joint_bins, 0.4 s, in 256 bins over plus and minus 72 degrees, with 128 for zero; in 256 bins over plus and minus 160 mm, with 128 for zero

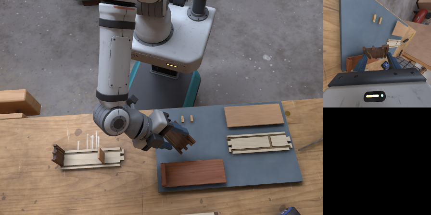R joints -8 25 108 49 66 -63, 510 222 119, -20 67 -71, -60 49 64, 59. Torso joints 465. Camera 745 256 869, -39 -13 -91, -30 95 0

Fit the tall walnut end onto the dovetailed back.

137 130 123 123 134 176 114 128
